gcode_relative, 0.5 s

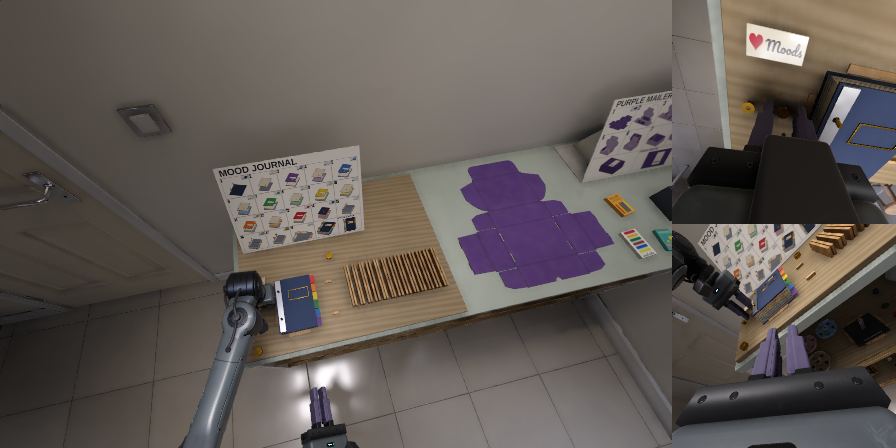R 173 45 870, 94 20 -26, 5 -87 -48, 13. L 401 216 834, 0 1 -100, 21 -98 -1, 28. Base. Head 0 62. Camera 224 0 1688, 47 0 -88, 0 -100 0

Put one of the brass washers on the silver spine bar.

T2 G91 G1 X0.0 Y-0.2 Z-0.4 A0.0 B0.0 C0.0 S0.0
